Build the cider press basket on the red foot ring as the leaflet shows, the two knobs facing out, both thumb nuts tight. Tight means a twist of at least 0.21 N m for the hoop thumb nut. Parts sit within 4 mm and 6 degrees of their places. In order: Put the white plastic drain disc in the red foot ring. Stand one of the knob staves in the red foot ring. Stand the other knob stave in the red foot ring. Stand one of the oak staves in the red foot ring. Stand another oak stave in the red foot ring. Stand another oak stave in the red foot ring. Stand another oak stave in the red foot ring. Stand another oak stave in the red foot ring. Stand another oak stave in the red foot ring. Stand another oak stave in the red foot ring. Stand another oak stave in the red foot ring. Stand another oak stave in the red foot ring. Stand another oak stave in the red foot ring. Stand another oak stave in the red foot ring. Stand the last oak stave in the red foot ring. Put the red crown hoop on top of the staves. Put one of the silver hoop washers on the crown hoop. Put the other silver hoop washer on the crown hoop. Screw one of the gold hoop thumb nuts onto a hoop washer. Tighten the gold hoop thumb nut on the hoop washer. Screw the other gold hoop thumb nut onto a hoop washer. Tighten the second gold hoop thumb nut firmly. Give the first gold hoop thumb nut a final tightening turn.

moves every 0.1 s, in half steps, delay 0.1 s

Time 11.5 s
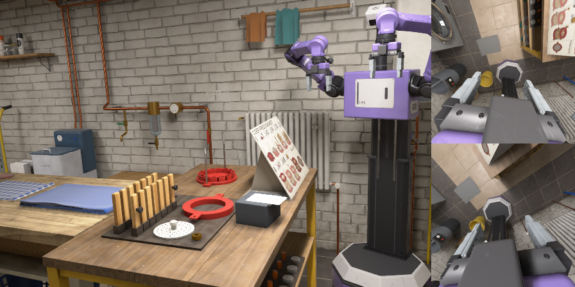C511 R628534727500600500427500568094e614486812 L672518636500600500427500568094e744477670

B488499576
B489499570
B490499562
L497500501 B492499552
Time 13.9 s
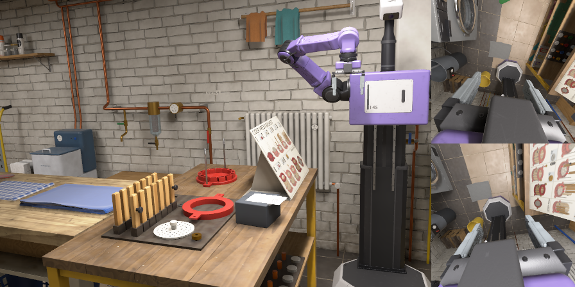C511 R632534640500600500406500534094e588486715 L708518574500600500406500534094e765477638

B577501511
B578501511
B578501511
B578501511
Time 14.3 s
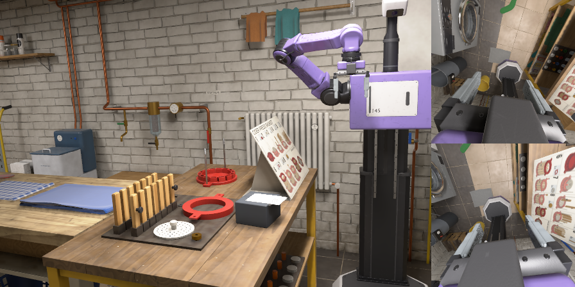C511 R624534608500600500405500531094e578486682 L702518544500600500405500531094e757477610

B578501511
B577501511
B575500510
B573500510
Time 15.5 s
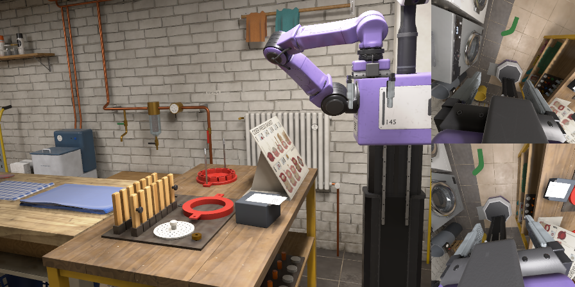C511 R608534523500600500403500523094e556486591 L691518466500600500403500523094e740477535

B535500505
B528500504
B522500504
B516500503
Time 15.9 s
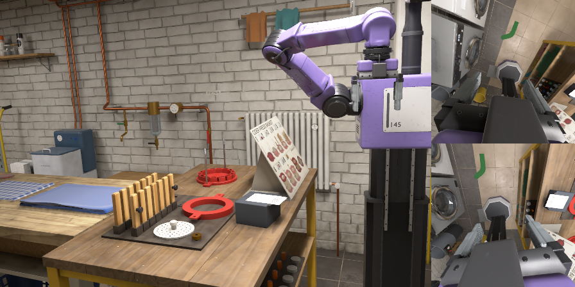C511 R606534509500600500402500522094e553486575 L690518452500600500402500522094e738477521

B510500502
hold
hold
hold
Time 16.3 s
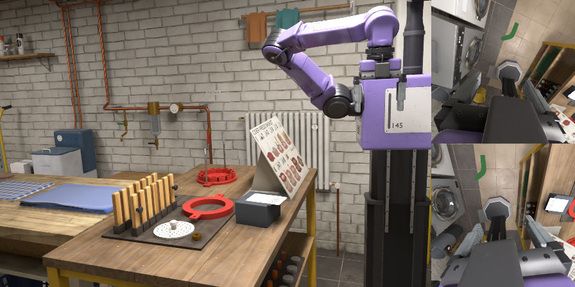C511 R606534505500600500402500521094e552486569 L690518449500600500402500521094e737477517

hold
hold
hold
hold
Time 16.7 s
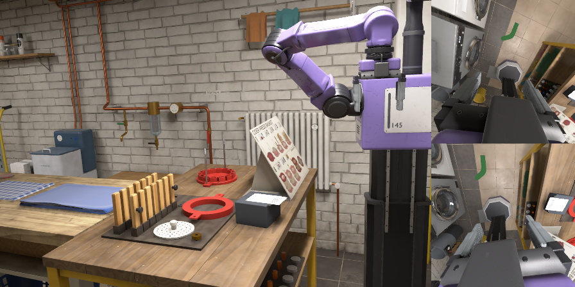C511 R606534506500600500402500522094e552486570 L690518450500600500402500522094e737477517

hold
hold
B501500499
B505500493
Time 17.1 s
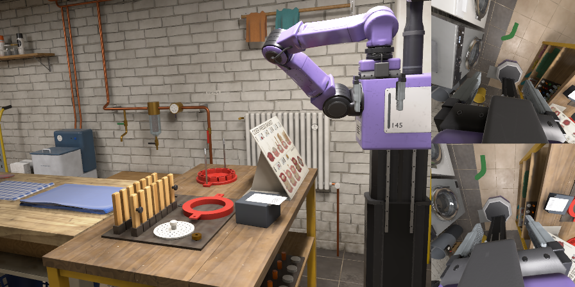C511 R606534506500600500402500522094e552486570 L690518450500600500402500522094e737477517

B512500482
B519499469
L494502494 B527499458
R493504496 B534498449
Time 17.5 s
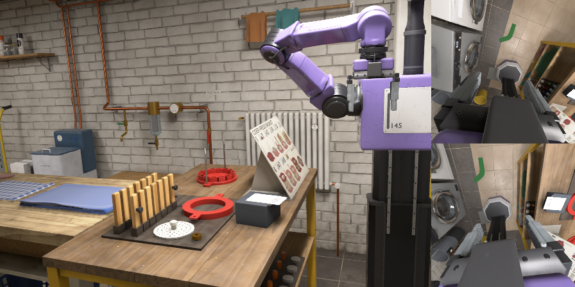C511 R600533505500600500404500528094e550486571 L680518444500600500404500528094e733477510

L493502496 B540498441
L494502498 B545497432
R497500501 B549497426
L496500501 B552496421
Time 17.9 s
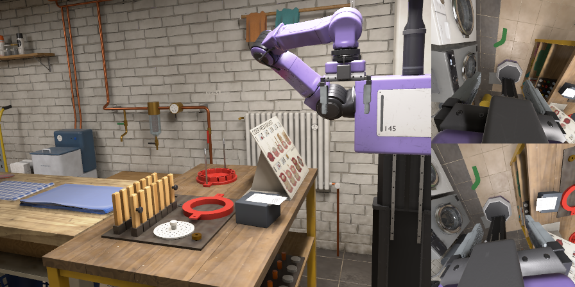C511 R580534502500600500410500544094e543486576 L648518427500600500410500544094e713477486

B553496418
B554496417
R497500503 B553496418
B552496420
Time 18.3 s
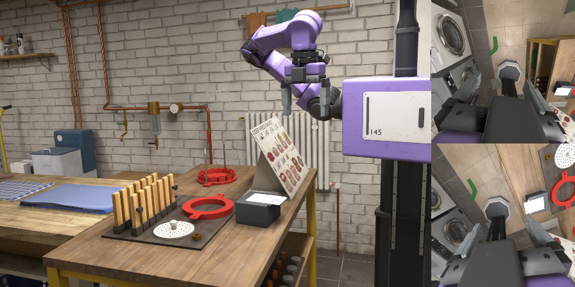C511 R554534504500600500423500564094e536486585 L602518416500600500423500564094e680477457

B549496424
B546497431
B541497439
B535498448
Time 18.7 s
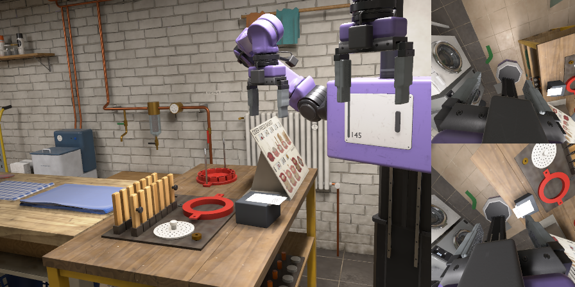C511 R531534511500600500438500579094e531486595 L560518415500600500438500579094e644477438

R504498501 B528498457
B520499469
R506498500 L508496501 B513499480
B506499491
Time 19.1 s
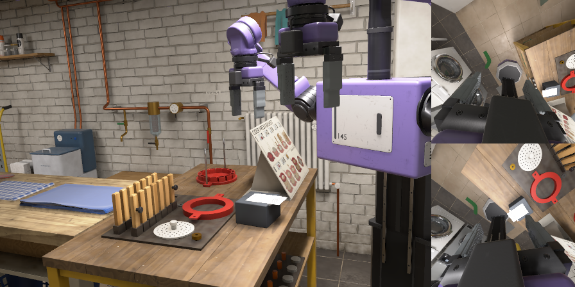C511 R519534517500600500448500585094e529486600 L537518418500600500448500585094e621477431

R507498498 L509498499
R505498497
hold
L500500500
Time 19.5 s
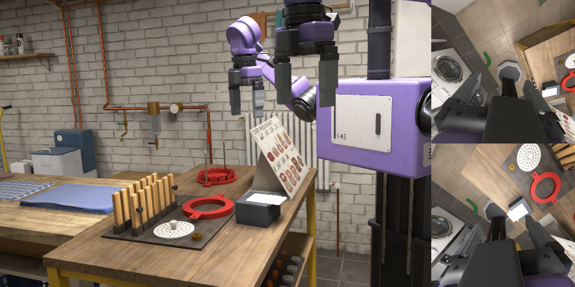C511 R520534517500600500448500586094e528486601 L537518418500600500448500586094e618477430

hold
hold
hold
hold
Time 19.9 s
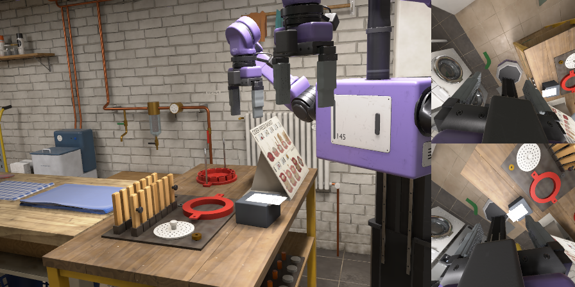C511 R519534517500600500448500586094e529486601 L536518418500600500449500586094e618477430

hold
R498504499501502498500
R493516496502510492500
R485534493505522485500e500490479
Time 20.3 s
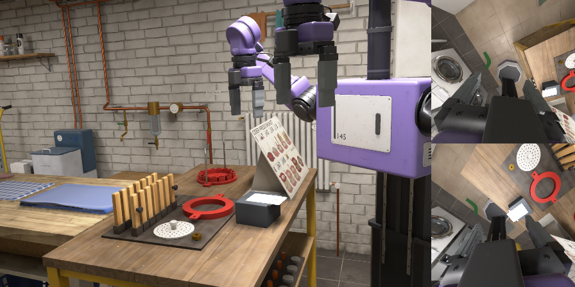C511 R519534517500600500449500586094e529486601 L536518418500600500449500586094e618477430

R474552490509536478500e502482467
R459570489510550474500e504476455
R442584492512564475500e503476444
R420594500514578477500e506476437
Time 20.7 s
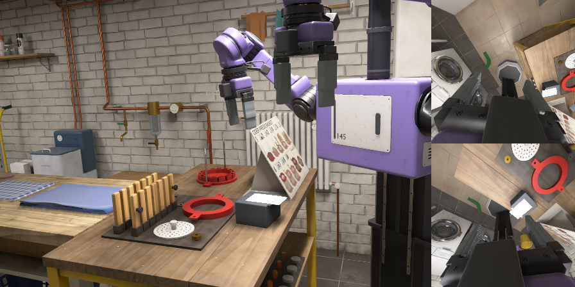C511 R515542516513599503467501594094e529484596 L536518418500600500449500586094e618477430

R397596513513588485500e509476432
R373590529512594495500e512476428
R353576545510596507500e514476429
R342558561509594518500e518478432
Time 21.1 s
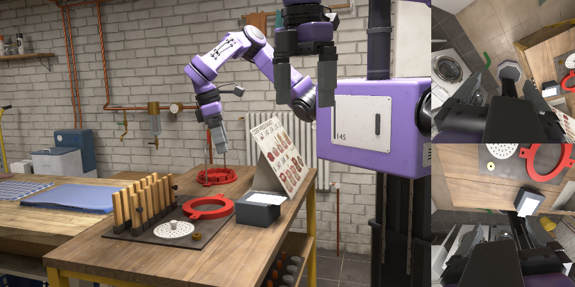C511 R499557518523597502512495599094e530480586 L536518418500600500449500586094e618477430

R340536573508586528500e518480438
R351516578509574532500e520484445
R372498572507560532500e518486456
R401490561505546529500e515490465
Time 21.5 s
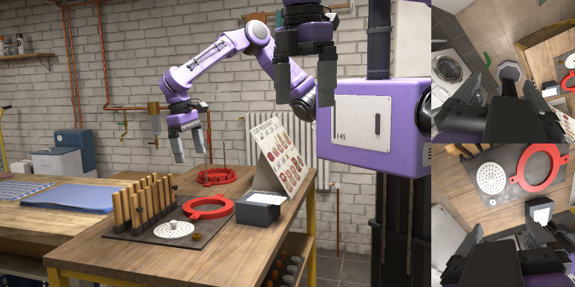C511 R475563528511599499555495583094e532477576 L536518418500600500449500586094e618477430

R434488542504530520500e511492478
Re508494488
hold
R495500503
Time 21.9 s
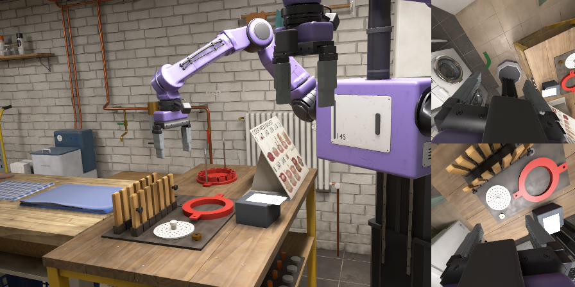C511 R465562535501600500569499573094e533476572 L536518418500600500449500586094e618477430

R498500499499500502500
hold
hold
R500516500500500500460
R496538499500500500460
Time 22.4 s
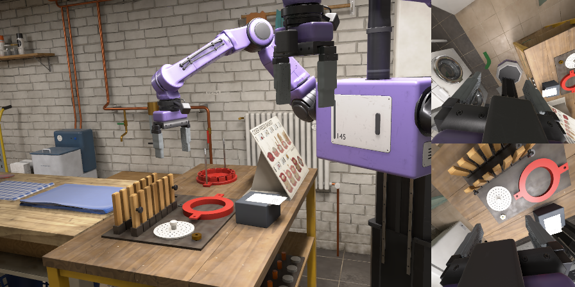C511 R464562535500600500569500572094e534476571 L536518418500600500449500586094e618477430

R493576496500498500462
R488608492
R486634491
R484646491500498500500
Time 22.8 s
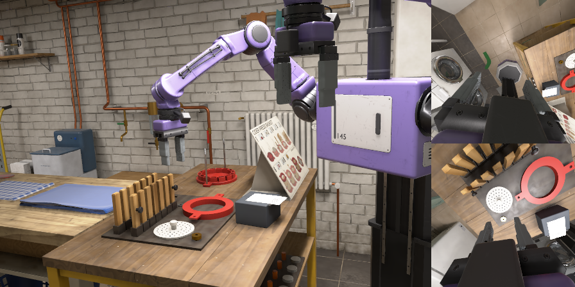C511 R464571535500600500568500573048e530479569 L537518418500600500449500586094e618477430

R484648491
R486642491e445574476
R490618493499498502500
R493588496
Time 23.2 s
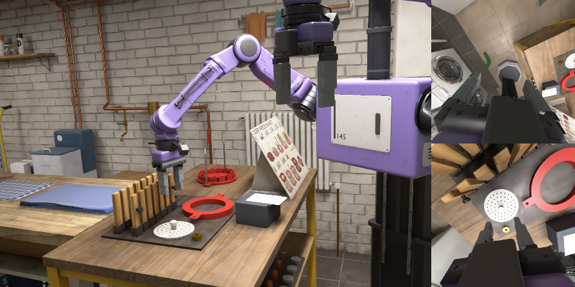C511 R461593533501600500568499573048e521489564 L536518418500600500449500586094e618477430

R495552496
R499526497
hold
hold
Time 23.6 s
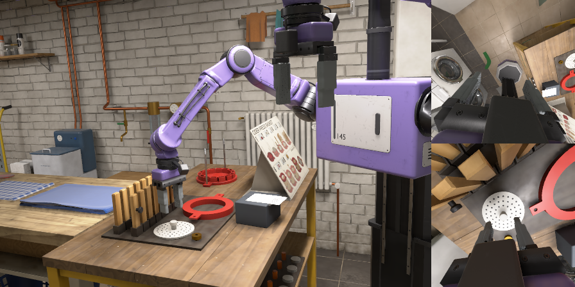C511 R460605532500600500567500574048e517496562 L536518418500600500449500586094e618477430

hold
hold
R500512500
R502526501
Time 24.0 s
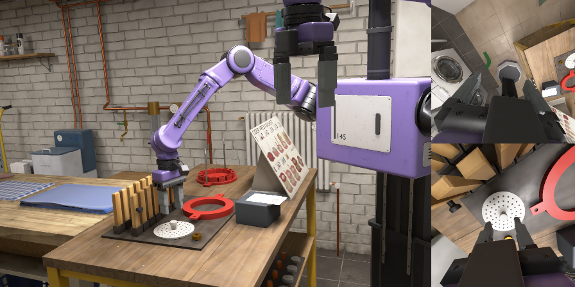C511 R460605532500600500567500574048e517496562 L536518418500600500449500586094e618477430

R502550501
R502568501498500499500
R502568501
R502556501
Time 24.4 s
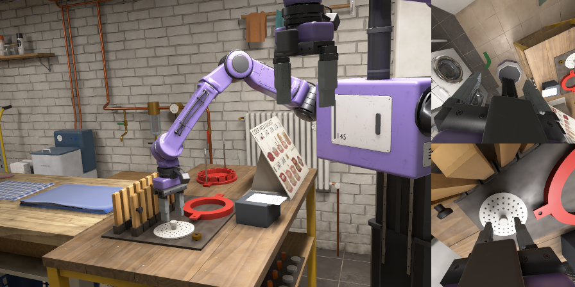C511 R460613532500600500567500574048e515499561 L537518418500600500449500586094e618477430

R500534500500500500500
hold
hold
hold
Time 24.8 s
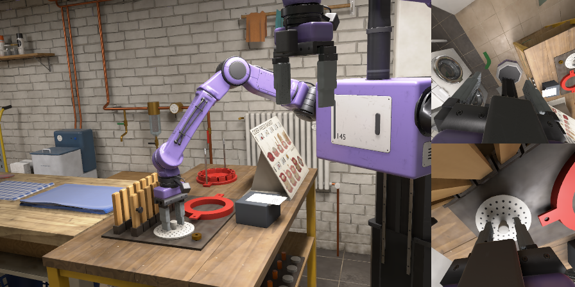C511 R460618532500600500567500574048e513504560 L536518418500600500449500586094e618477430

R500500500500500500460
R500500500500500500460
R500500500500500500467
hold
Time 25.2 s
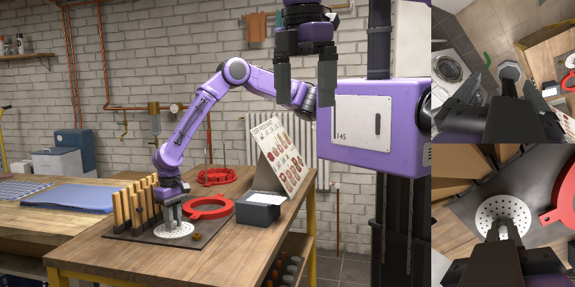C511 R460618532500600500567500574021e513504560 L536518418500600500449500586094e618477430

R502498501
R500484500
R500462500
R500424500
R502390501
R502364501
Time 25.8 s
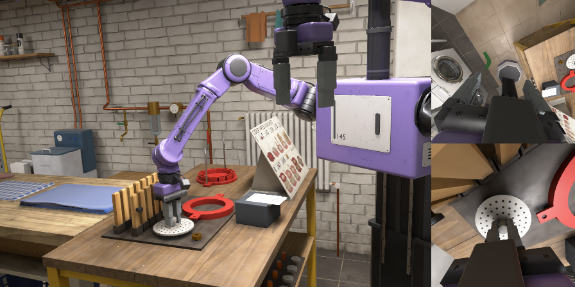C511 R460614532500600499567500574021e515501561 L536518418500600500449500586094e618477430

R503352505e544424533
R500352521
R498362546
R493390580
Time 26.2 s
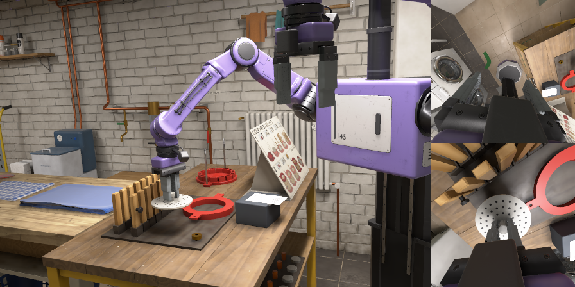C511 R461592533500600499567501574021e521489565 L537518418500600500449500586094e618477430

R494420611
R492452636
R492470649e519484592
R495484654e519492592
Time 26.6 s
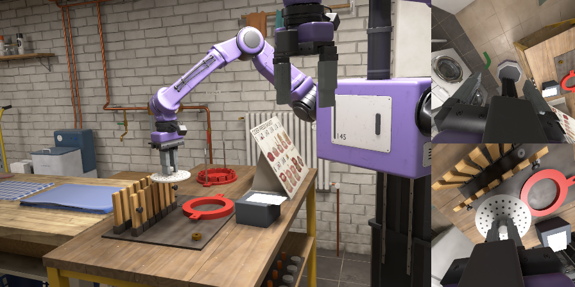C511 R459577547500600499567501574021e527481576 L537518418500600500449500586094e618477430

R497488654e521496591
R504490652e525498586
R510488652
R514488652
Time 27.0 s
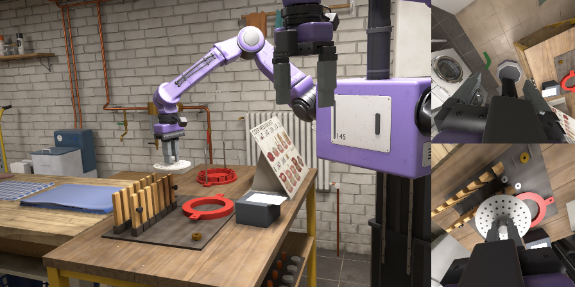C511 R459575571500600499567501574021e530480590 L536518418500600500449500586094e618477430

R518488653e534498565
R523490652e531494541
R525490651e526488519
R530488650e521486500
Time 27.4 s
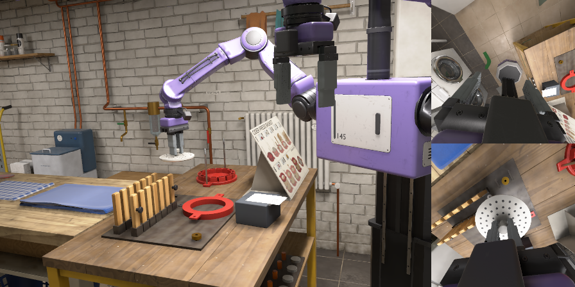C511 R461573595500600499567501574021e536480602 L536518418500600500449500586094e618477430

R534486650e514486494
R540486649e509490492
R543486646e502494492
R550490646e497500495
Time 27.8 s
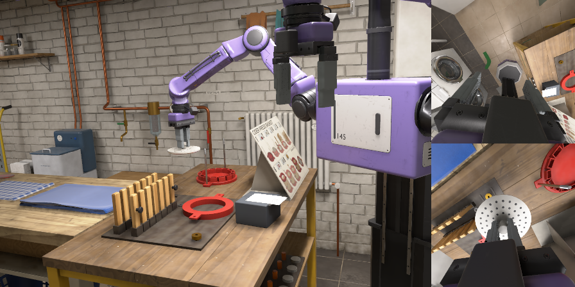C511 R466572618500600499567501574021e539478602 L536518418500600500449500586094e618477430

R555494644e492506498
R560496641e487510500
R567498637e484514505
R570500636e480518508
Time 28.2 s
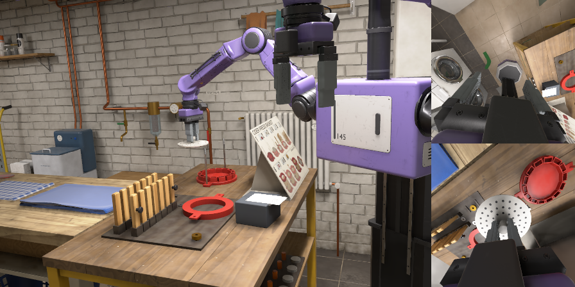C511 R474571641500600499567501574021e538478602 L536518418500600500449500586094e618477430

R573506633e474528515
R571526626e465540523
R566552616e466550533
R553588590e469558545
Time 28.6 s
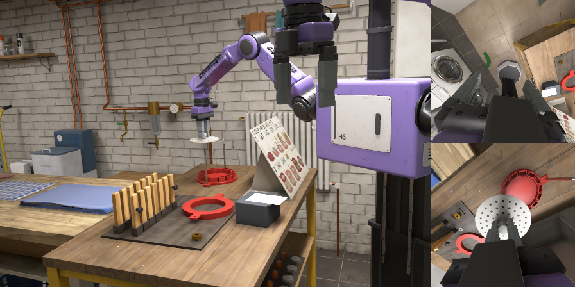C511 R485572662500600499567501574021e534482604 L537518418500600500449500586094e618477430

R539616567e473564552
R528634543
R521636528
R514616515
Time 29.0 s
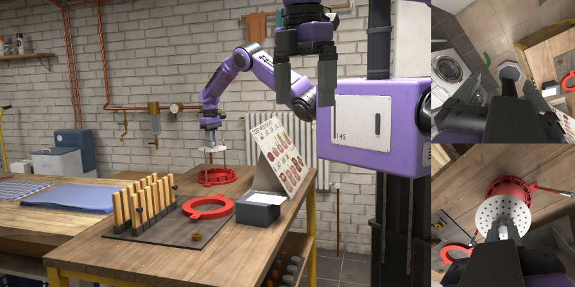C511 R493587675501600499567500574021e530492612 L536518418500600500449500586094e618477430

R508588507
R504552501
R501526498
hold
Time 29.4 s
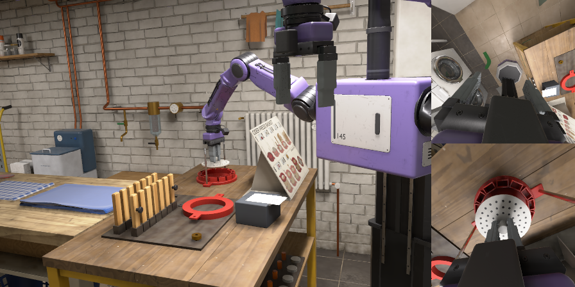C511 R494603677501600499567500574021e528500617 L536518418500600500449500586094e618477430

R501502498
hold
hold
R500500506
R503502511
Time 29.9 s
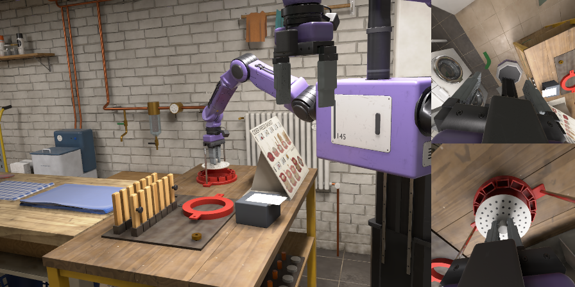C511 R494605677500600500567500574021e528501617 L536518418500600500449500586094e618477430

R502512513
R501528509
R501550504
R500566500
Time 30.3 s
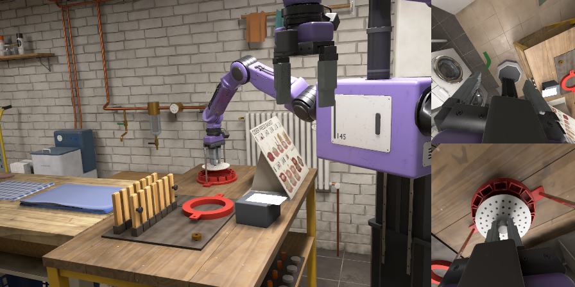C511 R495607679500600499567500574021e528502619 L537518418500600500449500586094e618477430

R501562498
R501548498
R500528500
hold
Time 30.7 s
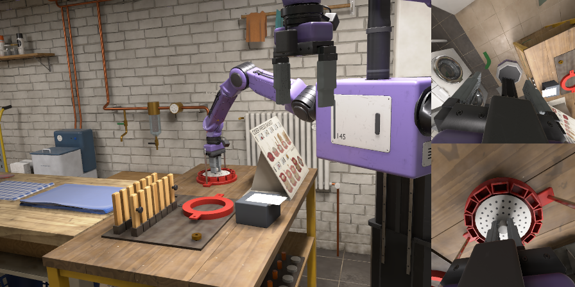C511 R494616678500600499567500574021e527508622 L536518418500600500449500586094e618477430

R502504501
hold
hold
R500502500500500500517
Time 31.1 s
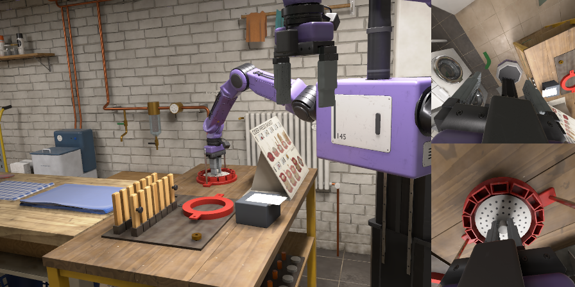C511 R495617679500600500567500574021e527509622 L536518418500600500449500586094e618477430

hold
R500500500
hold
R501496498
R501484498
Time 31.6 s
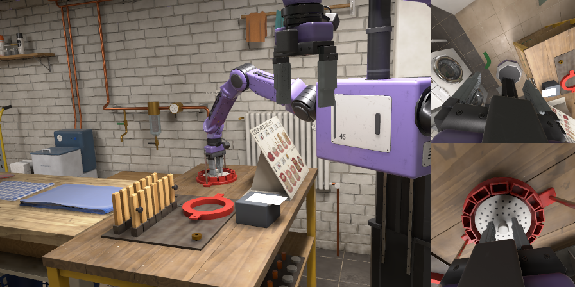C511 R495618679500600500567500574038e527509622 L536518418500600500449500586094e618477430

R501464498500500500494
R499428497500502500500
R497398491500506500500
R486374477500518500500
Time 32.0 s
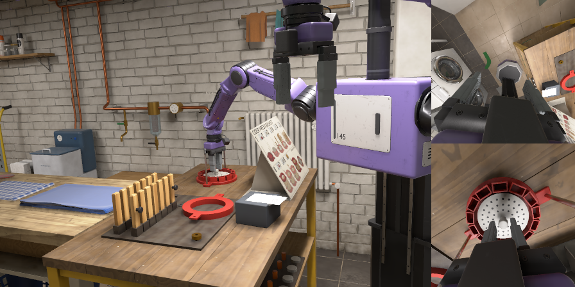C511 R494611678500600500568500574032e527506621 L536518418500600500449500586094e618477430

R482366463500528500500
R475362452500538500500
R472366445498542499500
R464384428498544499500
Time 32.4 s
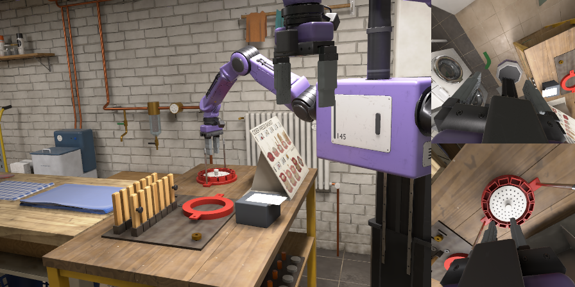C511 R492591673500600500578500563032e528494612 L536518418500600500449500586094e618477430

R457408411498546499500
R447442391498546499500
R441470376498546499500
R438490365499544497500e477490400
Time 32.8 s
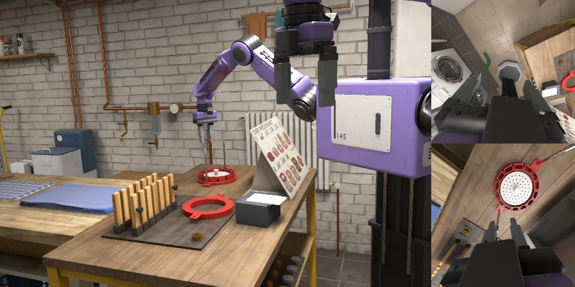C511 R485576659499600500591501542032e528485599 L537518418500600500449500586094e618477430

R439500363499542497500e478496398
R440506361498542499500
R441510362498542499500
R443514362500542500500
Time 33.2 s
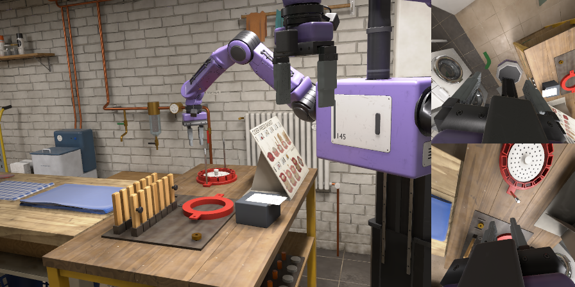C511 R475576638500600500598500520032e525484584 L536518418500600500449500586094e618477430

R446514361500542500500
R448516361500542500500
R448516360498544499500
R450516360498544499500e498524420
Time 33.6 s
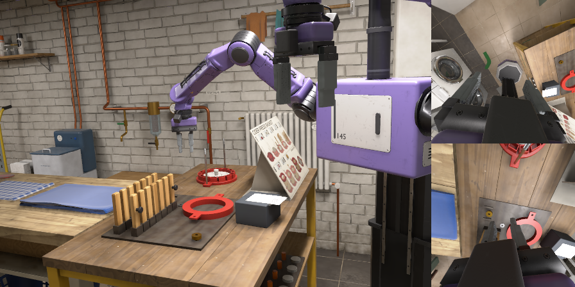C511 R466578617500600500600500497032e524485570 L536518418500600500449500586094e618477430

R453516359498542499500
R454516361500542500500
R458518369499538502500
R467520395499532502500
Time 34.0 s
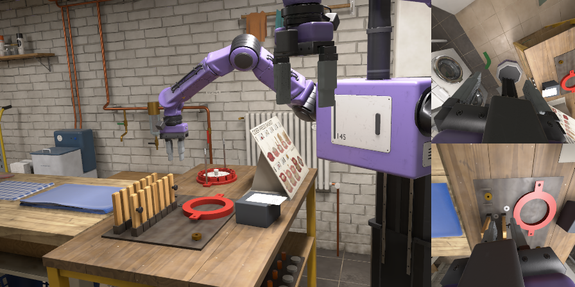C511 R458581595500600500596500474032e523489557 L536518418500600500449500586094e618477430

R477522428499522502500
R487518462
R495512484
R499504496498502499500
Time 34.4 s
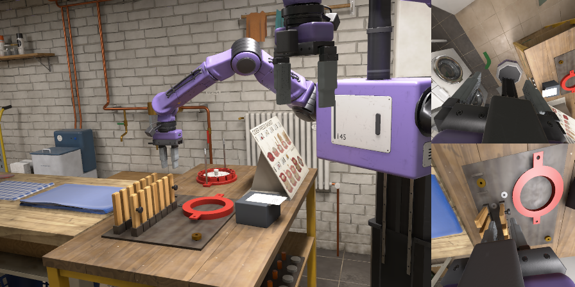C511 R455584583500600500593500462032e523493551 L536518418500600500449500586094e618477430

hold
hold
hold
R497510501
R497524501
